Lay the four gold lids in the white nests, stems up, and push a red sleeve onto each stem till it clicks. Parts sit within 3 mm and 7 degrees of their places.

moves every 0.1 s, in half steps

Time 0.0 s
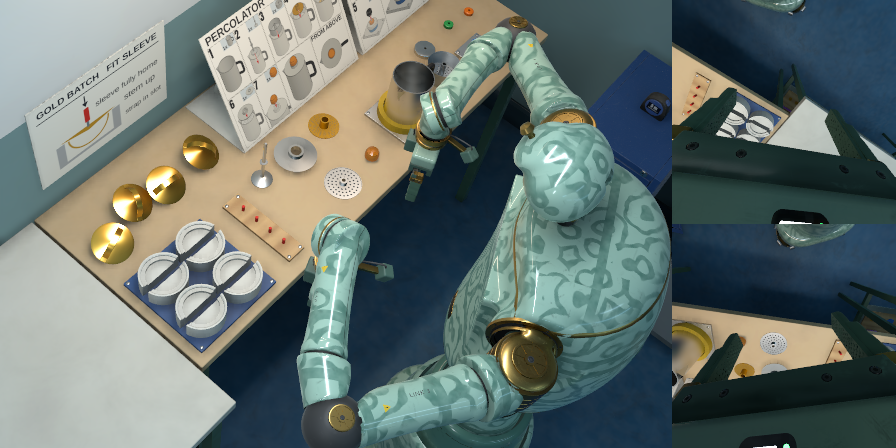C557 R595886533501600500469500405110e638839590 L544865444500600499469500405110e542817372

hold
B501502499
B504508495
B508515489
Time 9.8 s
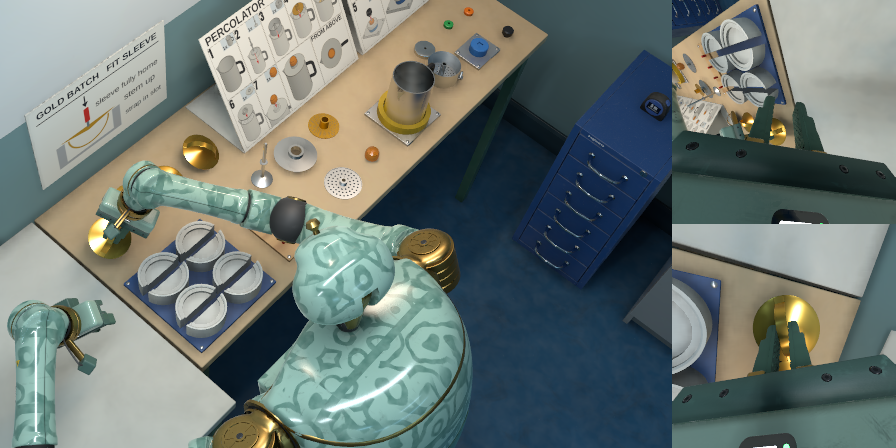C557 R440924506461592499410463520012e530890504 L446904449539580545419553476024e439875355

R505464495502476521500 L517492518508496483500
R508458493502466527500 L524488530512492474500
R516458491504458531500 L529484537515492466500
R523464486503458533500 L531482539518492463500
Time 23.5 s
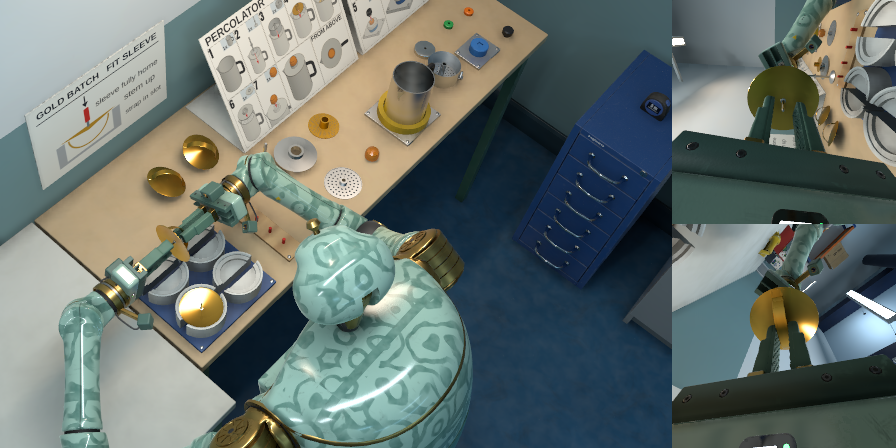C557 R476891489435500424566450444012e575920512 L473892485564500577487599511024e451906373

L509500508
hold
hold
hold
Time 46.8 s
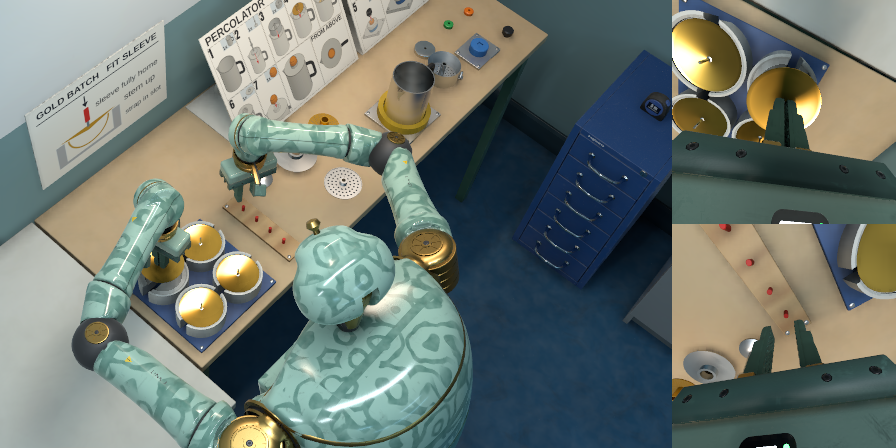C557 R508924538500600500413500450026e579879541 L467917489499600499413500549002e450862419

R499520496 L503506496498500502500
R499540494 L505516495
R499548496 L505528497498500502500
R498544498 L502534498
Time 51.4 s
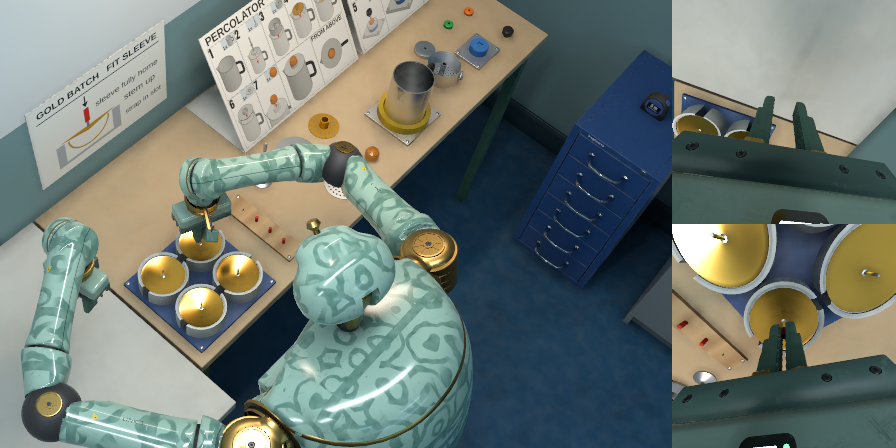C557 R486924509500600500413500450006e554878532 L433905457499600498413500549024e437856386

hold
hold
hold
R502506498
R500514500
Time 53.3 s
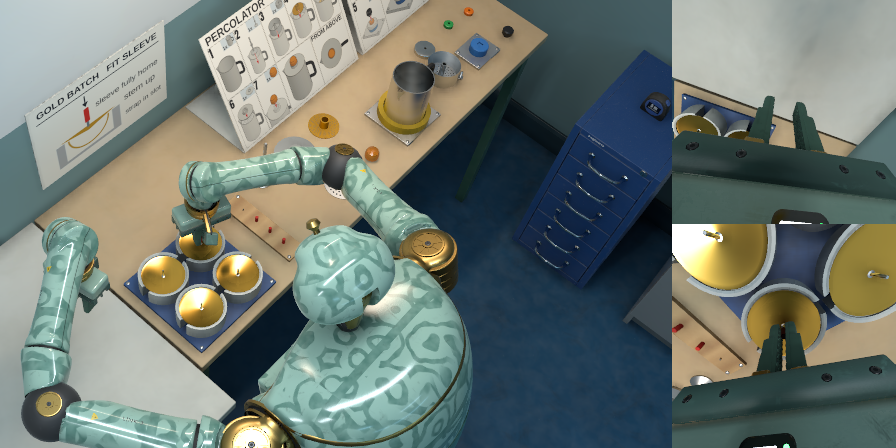C557 R486926509500600500413500450006e554880531 L433905457499600497413500549024e437856386

hold
hold
hold
R502498500500500500520
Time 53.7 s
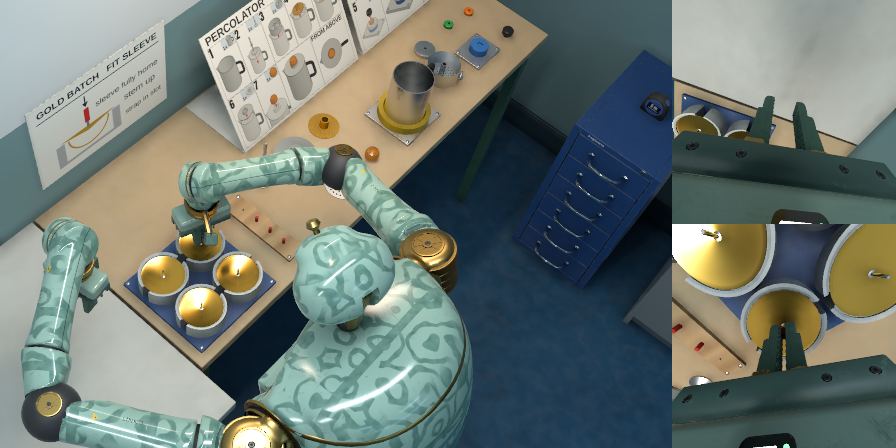C557 R485927509500600500413500450011e554880531 L433905457499600497413500549024e437856386

hold
hold
hold
R500486498
R500462498e495480503
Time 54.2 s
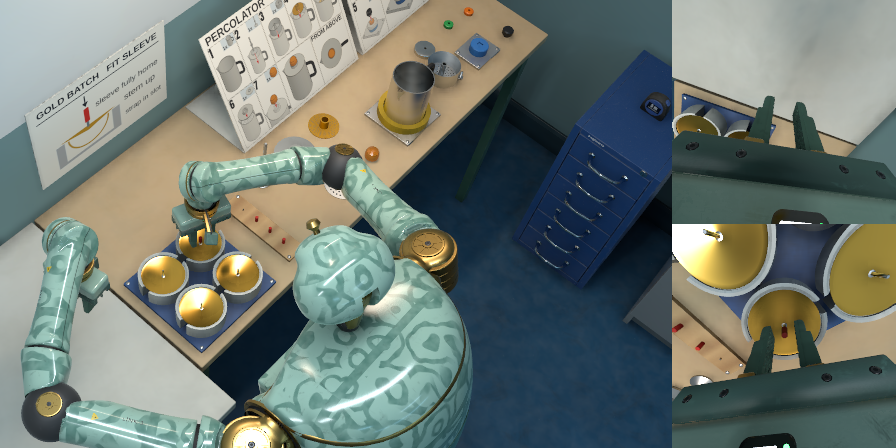C557 R486925509500600500413500450026e554879532 L433905457499600497413500549024e437856386

R509454504e502476509
R523466515
R544484532
R569494549
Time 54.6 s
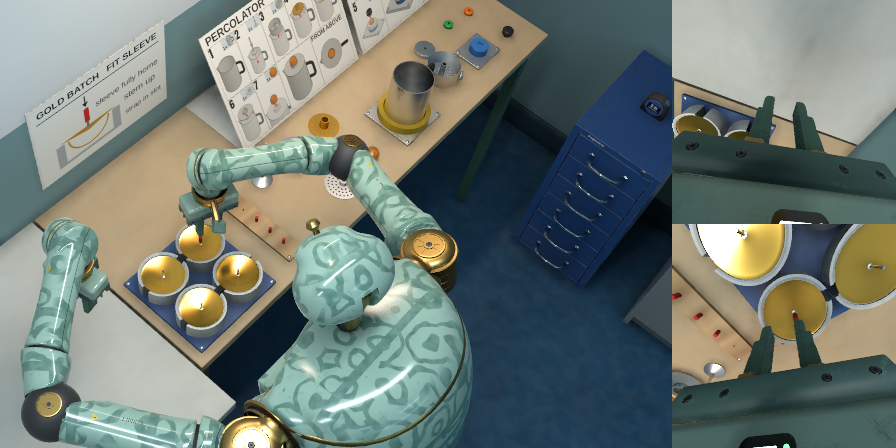C557 R490918513500600500413500450026e559875535 L433905457499600498413500549024e437856386

R583504560
R587514561e593512526
R578532555e587526514
R564554546e573538503
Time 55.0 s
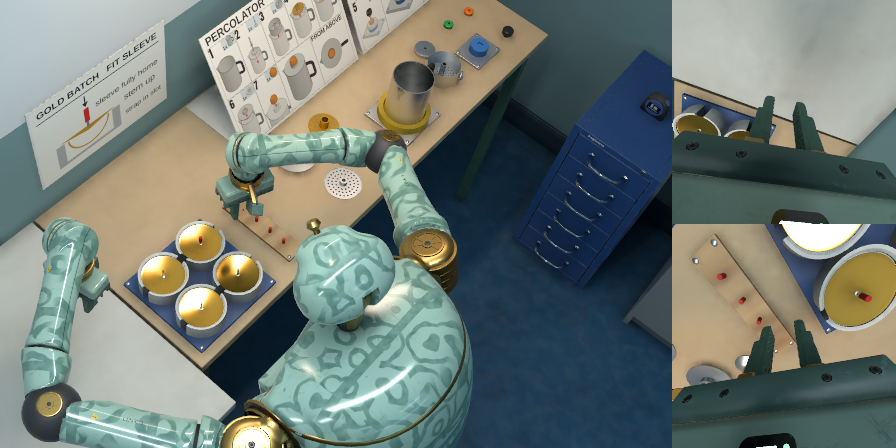C557 R508922526499600500413499450026e578878541 L433905457499600498413500549024e437856386

R546564534
R525558518
R511544506
R504530501
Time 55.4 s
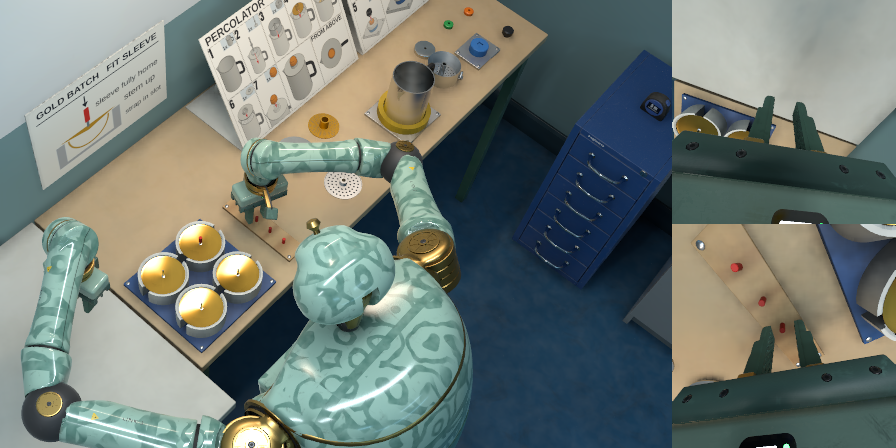C557 R514934530500600500413500450026e586885540 L433905457499600498413500549024e437856386

R502516500
hold
hold
hold
R500498500500500500474
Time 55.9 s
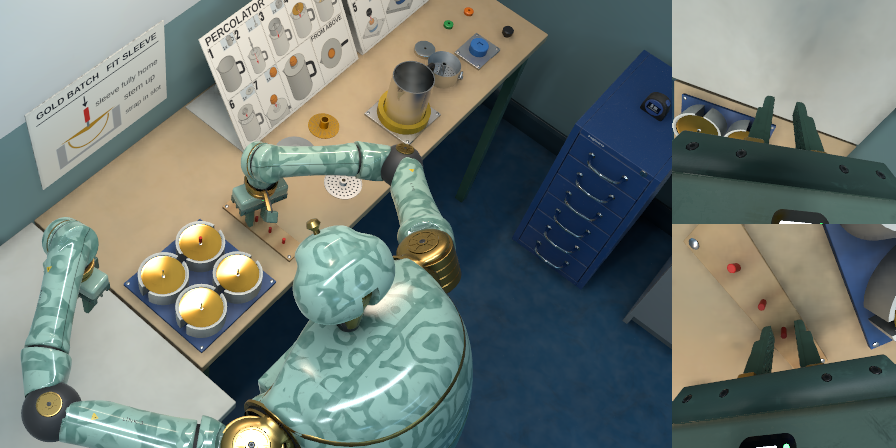C557 R515936530500600500413500450026e586886539 L433905457499600497413500549024e437856386

hold
hold
hold
R500490498
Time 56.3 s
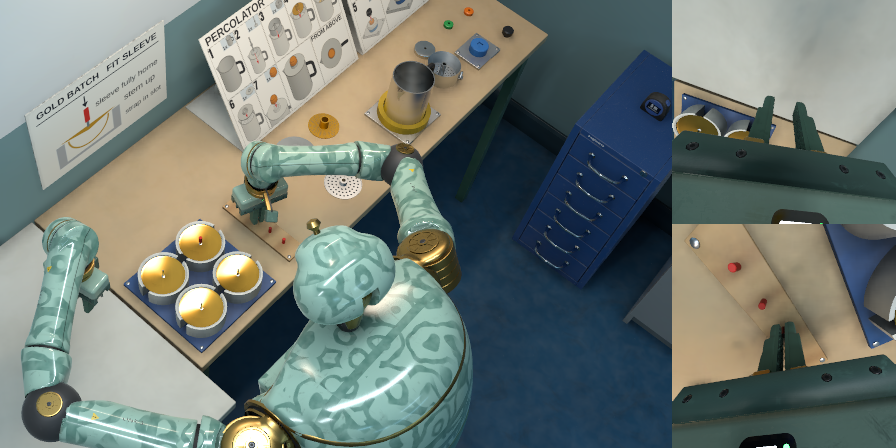C557 R515936530500600500413500450005e586886539 L433905457499600497413500549024e437856387

R500468498
R497456495
R490460490
R473462474
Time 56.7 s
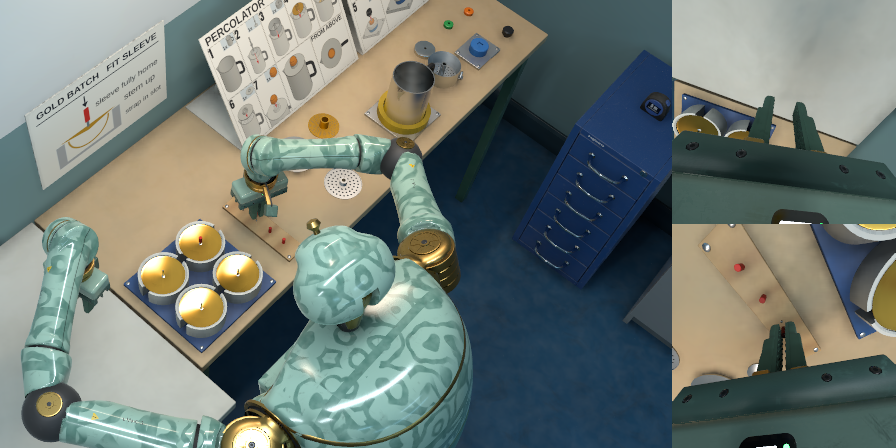C557 R514929529500600500413500450006e585882541 L433905457499600497413500549024e437856386

R452456455
R439454442
R430456436e413476484
R427468431e411480477
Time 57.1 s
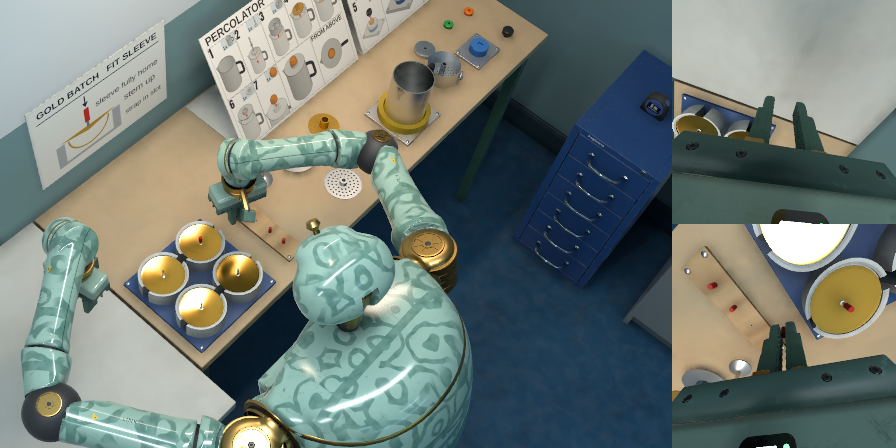C557 R501919518500600500413500450006e569876539 L433905457499600497413500549024e437856386

R425482429e410488469
R423492429e413496459
R421496426e414498451
R421498426e417498446
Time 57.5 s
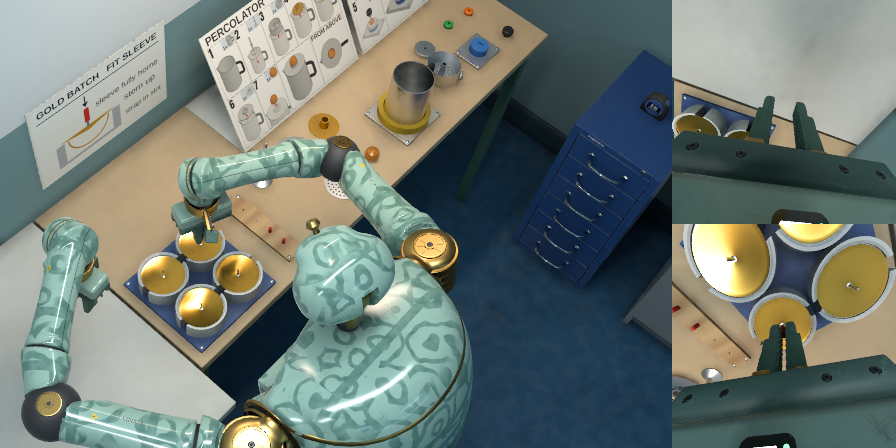C557 R484917503501600500413501450006e549874530 L433905457499600497413500549024e437856387

R423500429e421498440
R431500439e434498443
R450500455e453500453
R471500471
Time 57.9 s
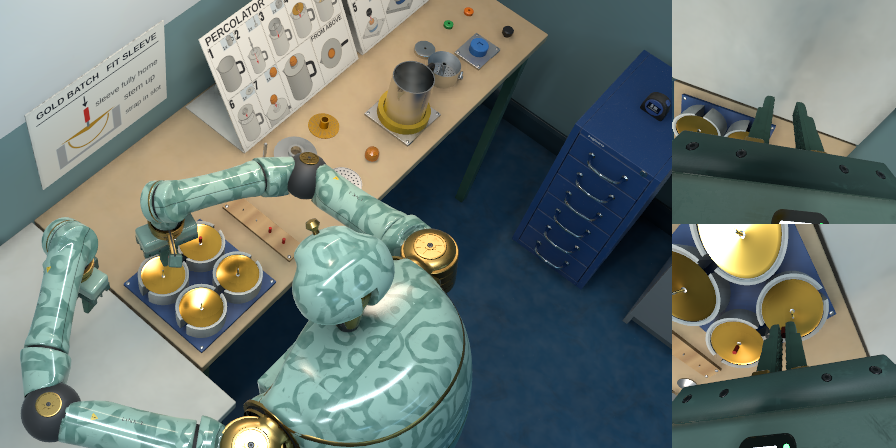C557 R470917490501600500413501450006e535873518 L433905457499600497413500549024e437856387

R488500487
hold
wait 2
R502498500
R502500500
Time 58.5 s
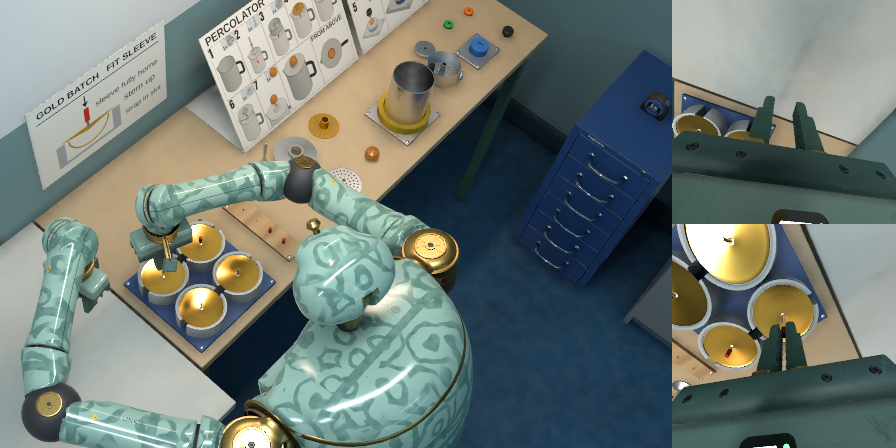C557 R468917488500600500413500450006e534873517 L433905457499600497413500549024e437856386

R502512502
R502524502
R502524500
R502516500
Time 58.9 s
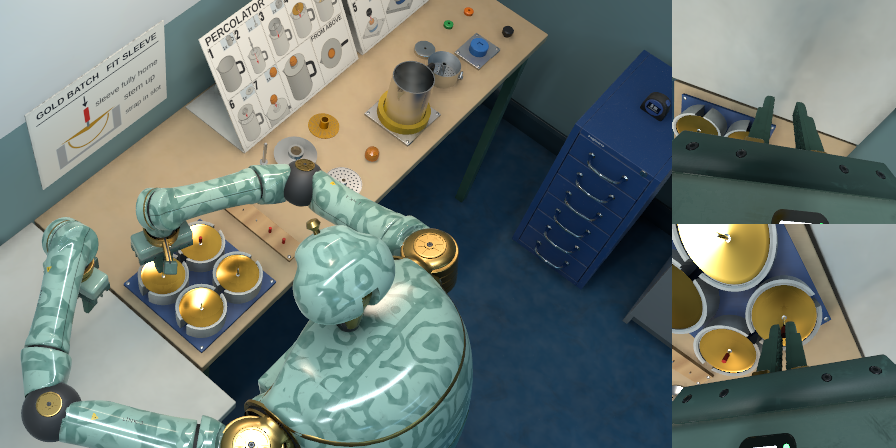C557 R468921489500600500413500450006e534876517 L433905457499600497413500549024e437856386

R502512500
R500510500
R500506500
hold
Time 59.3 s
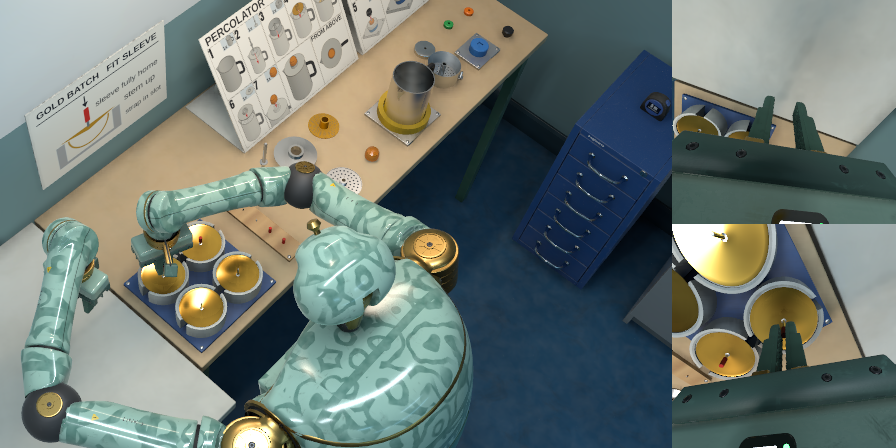C557 R468923489500600500413500450006e534877516 L433905457499600498413500549024e437856386

hold
hold
R500506498
R500514498
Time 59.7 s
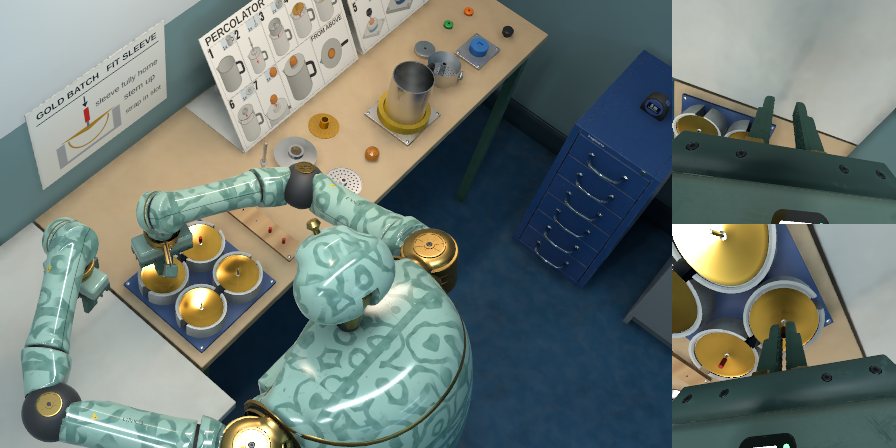C557 R468924489500600500413500450006e535878516 L433905457499600498413500549024e437856386

R502516498
R502512500
R502512500
R502516500
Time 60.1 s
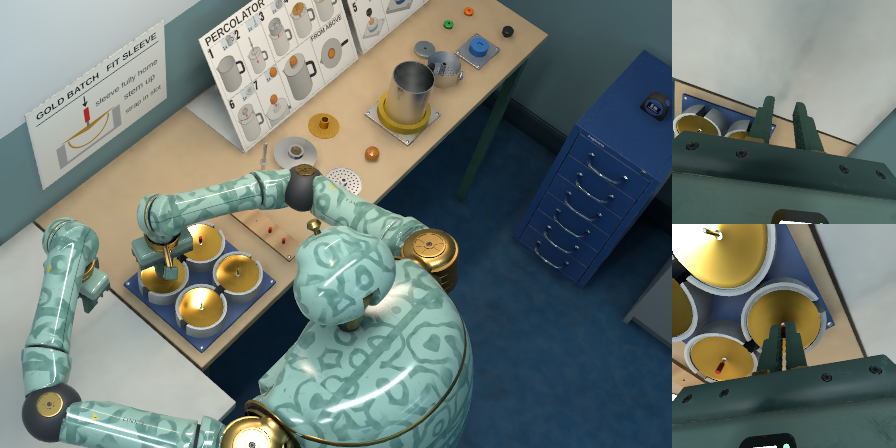C557 R468926489499600500413500450006e535879516 L434905457499600498413500549024e437856386

hold
hold
R502504500
R502496500
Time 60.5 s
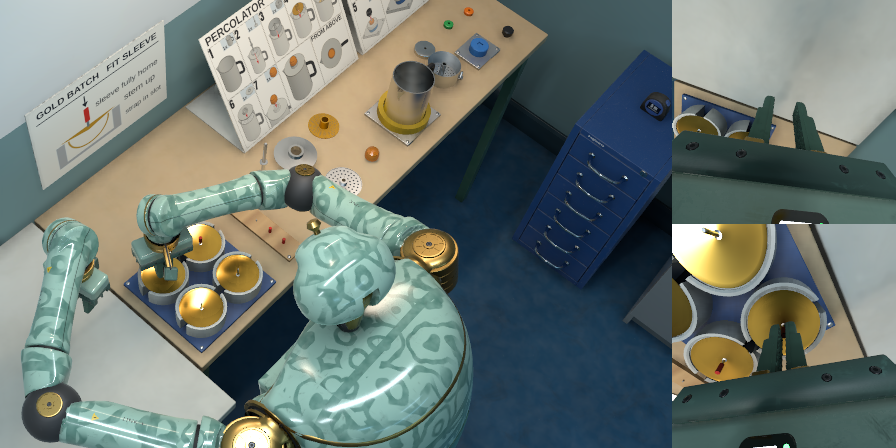C557 R468926489500600500413500450006e535879516 L433905457499600497413500549024e437856386

R502494500
hold
hold
hold
R500500498
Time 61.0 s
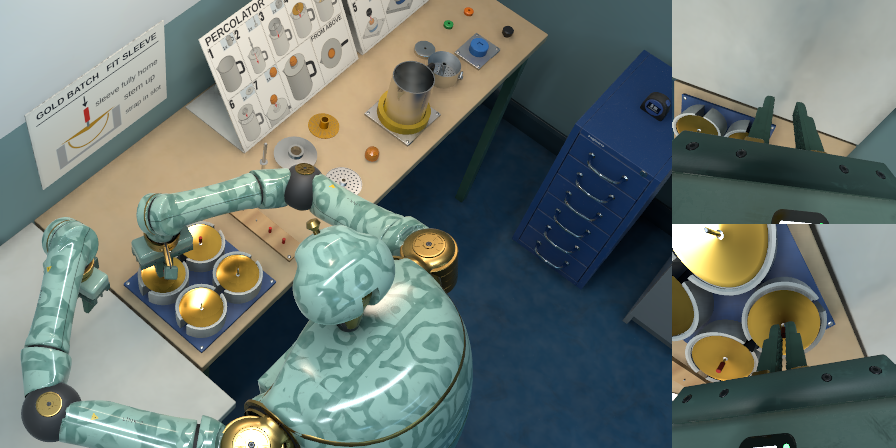C557 R468926489500600500413500450006e535878516 L433905457499600498413500549024e437856386

R500502498
R500502498
hold
hold
R502498498500500500520
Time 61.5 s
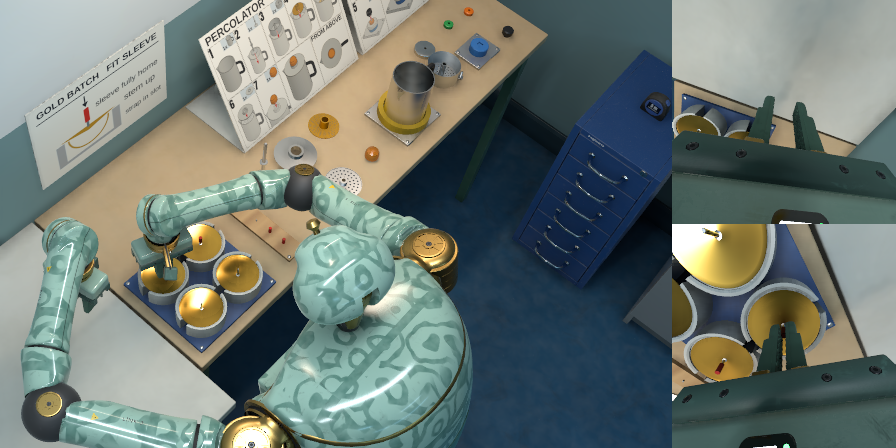C557 R468926489500600500413500450006e535879516 L433905457499600497413500549024e437856386

hold
hold
R500500500
R500496500
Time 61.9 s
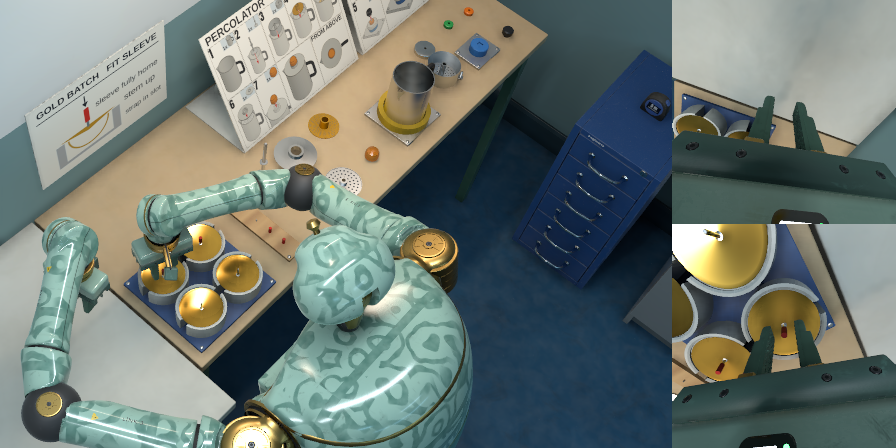C557 R468926488500600500413500450026e535879516 L433905457499600497413500549024e437856386

R500474498
R504454501
R518458510
R538474522e528490532
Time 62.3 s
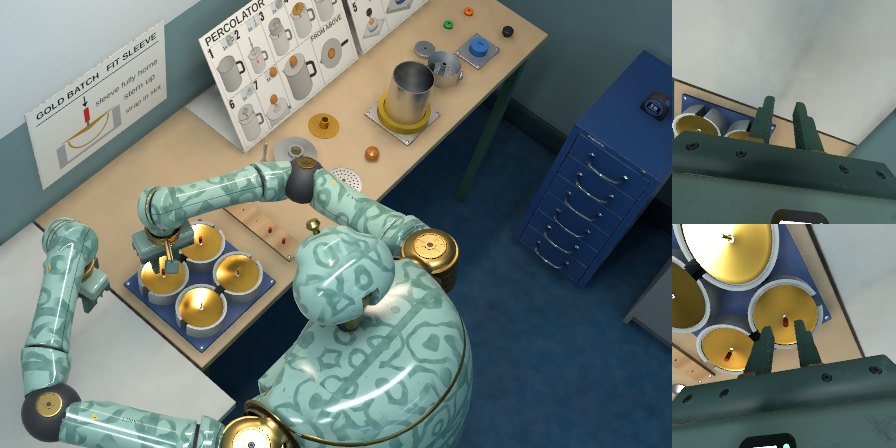C557 R470919489500600500413500450026e535874518 L433905457499600498413500549024e437856386

R563486542e552502552
R585496555e575506563
R596500561
R599502564
